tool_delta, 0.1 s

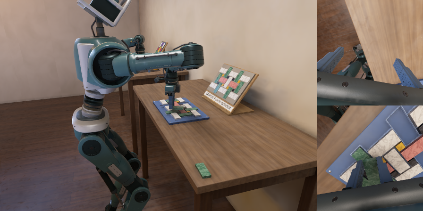R 58 432 1118, 0 100 -1, 26 1 97, 29. L -132 333 1561, 0 100 0, 97 0 -24, 110. Base. Camera 485, -1 36 93, 100 3 0

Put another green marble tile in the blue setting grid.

R527525499499501481472 L500500500 B500500500
